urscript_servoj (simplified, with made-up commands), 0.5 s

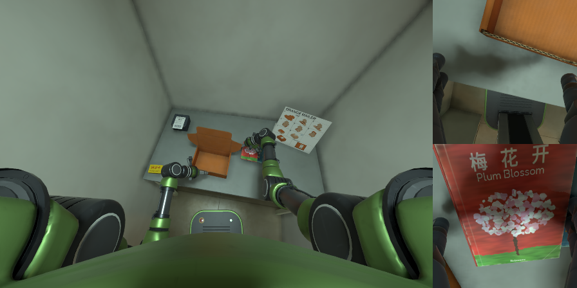R joints 9 18 61 39 -76 88, 571 -233 820, -1 -4 -100, -27 -96 4, 126, tips 0 -75 145, 12 76 146, -12 76 146. L joints -4 -21 113 40 -77 83, 385 134 890, 27 0 -96, 0 -100 0, 126, tips 0 75 145, 12 -74 147, -12 -74 147. Torso joints 755. Base. Head 0 60. Camera 99 0 1744, 50 0 -87, 0 -100 0
right: servoj([0.1507, 0.3071, 1.0644, 0.6753, -1.3334, 1.5423])
right: rq_move(0)
right: set_thumb([0.000, -0.075, 0.145])
right: set_index([0.012, 0.076, 0.146])
right: set_middle([-0.012, 0.076, 0.146])
left: servoj([-0.0645, -0.3695, 1.9679, 0.7015, -1.3380, 1.4554])
left: rq_move(0)
left: set_thumb([0.000, 0.075, 0.145])
left: set_index([0.012, -0.074, 0.147])
left: set_middle([-0.012, -0.074, 0.147])
set_torso([0.755])
set_base([0.000, 0.000, 0.0000])
set_head([-0.0013, 1.0469])

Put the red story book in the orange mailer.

right: servoj([0.1522, 0.3080, 1.0598, 0.6799, -1.3320, 1.5378])
right: rq_move(28)
right: set_thumb([0.000, -0.061, 0.145])
right: set_index([0.012, 0.062, 0.147])
right: set_middle([-0.012, 0.074, 0.147])
left: servoj([-0.0642, -0.3685, 1.9673, 0.7016, -1.3388, 1.4556])
